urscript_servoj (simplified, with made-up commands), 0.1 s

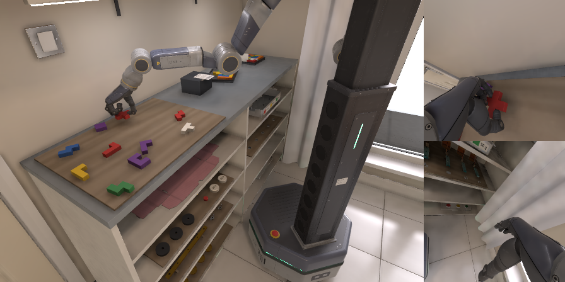R joints -24 17 143 51 25 -59 -136, 220 -330 625, -1 0 -100, 100 1 -1, 96, tips 15 -12 123, 21 106 124, 4 106 125, -13 107 122, -28 104 102. L joints 77 38 19 55 -3 -55 -15, 137 785 909, 0 0 -100, -15 -99 0, 18, tips 17 -23 107, 17 -68 108, 7 -44 65, -9 -40 58, -21 -40 53. Torso joints 717. Base. Camera -729 612 1327, 81 -16 -56, -22 -98 -4
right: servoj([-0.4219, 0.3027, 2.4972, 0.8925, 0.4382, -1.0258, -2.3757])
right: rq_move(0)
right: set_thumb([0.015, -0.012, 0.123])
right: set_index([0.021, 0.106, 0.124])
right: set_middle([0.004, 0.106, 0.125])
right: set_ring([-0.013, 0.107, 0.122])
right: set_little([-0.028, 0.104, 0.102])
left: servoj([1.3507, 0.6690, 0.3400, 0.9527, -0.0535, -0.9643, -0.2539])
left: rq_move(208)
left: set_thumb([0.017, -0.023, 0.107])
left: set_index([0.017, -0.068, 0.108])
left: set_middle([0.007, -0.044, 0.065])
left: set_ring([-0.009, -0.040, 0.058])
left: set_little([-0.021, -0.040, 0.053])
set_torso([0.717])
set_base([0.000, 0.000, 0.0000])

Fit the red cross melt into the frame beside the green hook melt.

right: servoj([-0.4217, 0.3026, 2.4962, 0.8921, 0.4385, -1.0256, -2.3751])
left: servoj([1.3411, 0.6597, 0.3400, 0.9726, -0.0595, -0.9739, -0.2399])
left: rq_move(247)
left: set_thumb([0.017, -0.031, 0.104])
left: set_index([0.018, -0.059, 0.104])
left: set_middle([0.007, -0.044, 0.064])
left: set_ring([-0.010, -0.041, 0.056])
left: set_little([-0.021, -0.040, 0.052])
set_base([0.000, 0.000, -0.0002])
